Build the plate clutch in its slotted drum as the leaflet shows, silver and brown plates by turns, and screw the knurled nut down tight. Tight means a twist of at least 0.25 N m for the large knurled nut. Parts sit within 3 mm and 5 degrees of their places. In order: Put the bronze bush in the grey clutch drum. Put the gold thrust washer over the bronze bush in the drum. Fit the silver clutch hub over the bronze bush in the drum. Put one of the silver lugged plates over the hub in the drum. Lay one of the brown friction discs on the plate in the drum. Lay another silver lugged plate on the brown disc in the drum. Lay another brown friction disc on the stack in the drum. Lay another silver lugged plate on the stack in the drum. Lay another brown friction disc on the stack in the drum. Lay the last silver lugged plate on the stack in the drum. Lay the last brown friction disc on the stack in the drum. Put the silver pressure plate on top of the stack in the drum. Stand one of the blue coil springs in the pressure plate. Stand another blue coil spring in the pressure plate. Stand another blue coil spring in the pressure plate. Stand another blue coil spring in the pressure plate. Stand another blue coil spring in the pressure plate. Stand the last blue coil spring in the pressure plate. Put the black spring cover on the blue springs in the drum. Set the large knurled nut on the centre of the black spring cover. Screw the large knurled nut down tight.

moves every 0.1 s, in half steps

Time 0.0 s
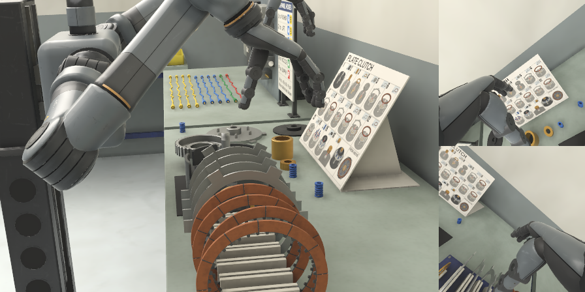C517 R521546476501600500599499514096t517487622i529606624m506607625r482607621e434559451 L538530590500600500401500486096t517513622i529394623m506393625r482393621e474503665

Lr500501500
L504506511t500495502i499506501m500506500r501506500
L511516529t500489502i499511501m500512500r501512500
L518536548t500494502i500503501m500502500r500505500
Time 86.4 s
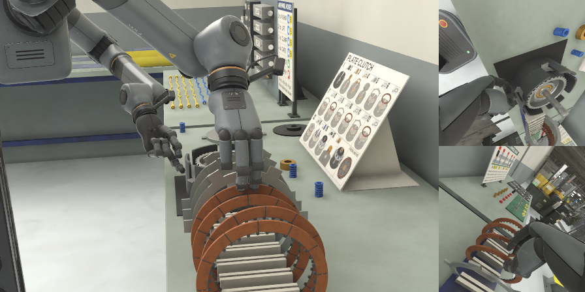C517 R506571446500600499508499400020t516529624i525565625m506565625r487540566e426474461 L469593568549493413497400506000t535422595i530390621m506460565r487462559e405545684

R500516500 L516494494
L505488498
L502484501
L500482500
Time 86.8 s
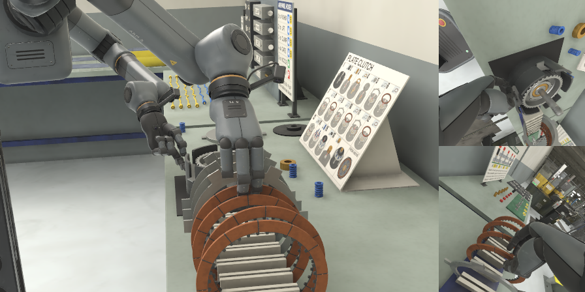C517 R505573446500600499508499400020t516529624i525565625m506565625r487540566e427475461 L471591567549493413498400506000t535422595i530389620m506460565r487462559e408545684

L503484499i500501500
L508488497
L505492498i500502500
R500500500 Li500503501
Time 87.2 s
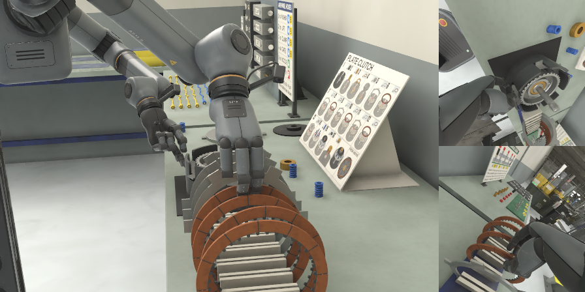C517 R505573446501600499508499400020t516529624i525565625m506565625r487540566e427475460 L471589567549494413498400506000t535422595i530387619m506460565r487462559e408544684

hold
Li500503501
Li500504502
hold
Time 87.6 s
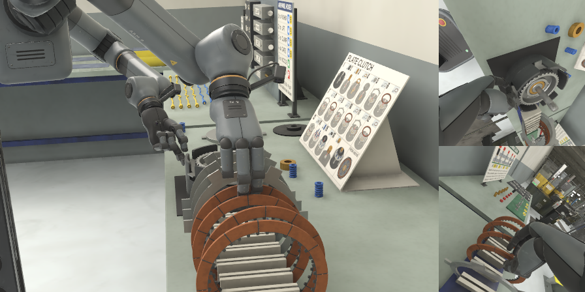C517 R506573446500600499508499400020t516529624i525565625m506565625r487540566e427475461 L472589567549493413498400506000t535422595i530389620m506460565r487462559e408544684

hold
hold
Rt500506500i499494500m500495500
hold
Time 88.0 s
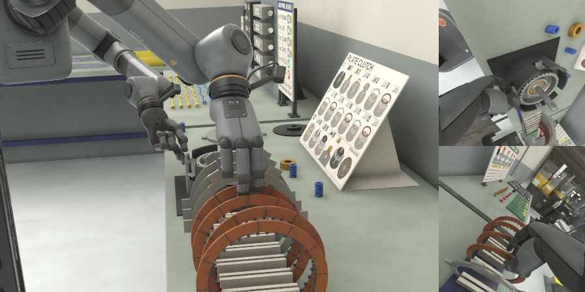C517 R506573446500600499508499400014t516532624i525562625m506562625r487540566e427475461 L472589567549493413498400506000t535422595i529391621m506460565r487462559e408544684

Rt500506500i499494500m500495500
Rt500506500i499493500m500495500
Rt500506500i499494500m500495500
Rt500506500i499494500m500494500 Li500501500
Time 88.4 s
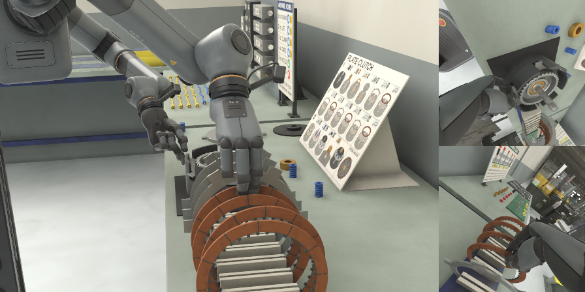C517 R506573446500600499508499400002t516538624i524555626m506556625r487540566e427475461 L472589567549493413498400506000t535422595i529391621m506460565r487462559e408544684

Rt500501499i500497499m500494499
Rt502516494i499490496m500493496r500500499
Rt505532484i499484492m500488492r500500497
Rt507542475i498479489m500483489
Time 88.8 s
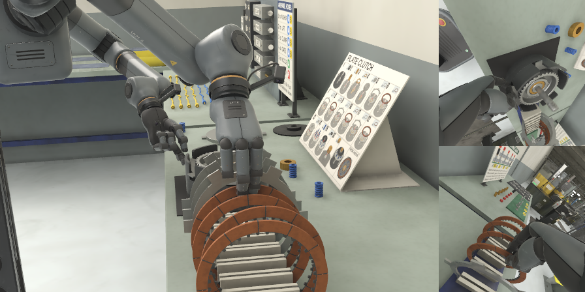C517 R506573446500600499508499400000t516539624i524553625m506554624r487540565e427475461 L472589567549493413498400507000t535422595i529390621m506460565r487462559e408544684

Rt507540476r500500497
Rt507539477i498478489r500500497
Rr500500497
R499496502r500500497
